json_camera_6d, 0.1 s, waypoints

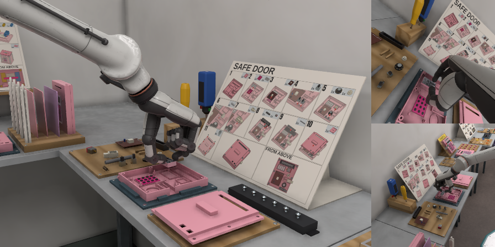R -37 96 946, -2 97 26, 83 -13 54, 7, tips 25 46 155, 26 85 156, 9 63 91, -14 60 82, -31 58 74. Base. Camera 362, 1 -97 -25
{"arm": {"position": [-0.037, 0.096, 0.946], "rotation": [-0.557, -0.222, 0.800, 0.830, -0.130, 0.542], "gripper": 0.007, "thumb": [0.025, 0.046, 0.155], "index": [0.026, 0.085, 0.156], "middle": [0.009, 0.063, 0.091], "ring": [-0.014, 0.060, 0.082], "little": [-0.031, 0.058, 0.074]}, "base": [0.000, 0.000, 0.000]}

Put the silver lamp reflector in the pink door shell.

{"arm": {"position": [-0.032, 0.108, 0.944], "rotation": [-0.556, -0.212, 0.803, 0.831, -0.133, 0.540], "gripper": 0.000, "thumb": [0.025, 0.049, 0.153], "index": [0.026, 0.083, 0.155], "middle": [0.009, 0.062, 0.092], "ring": [-0.014, 0.058, 0.083], "little": [-0.030, 0.058, 0.074]}, "base": [0.000, 0.001, 0.000]}
